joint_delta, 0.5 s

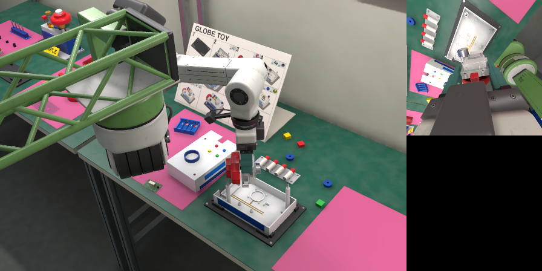R joints -67 82 89 130 -85 -96 -22, 635 18 204, -1 0 -100, -65 -76 1, 61. Torso joints 449. Base. Camera 25 -686 1068, 43 64 -64, 78 -62 -8

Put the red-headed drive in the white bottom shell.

R391496503462511504984489 T498 B500500500
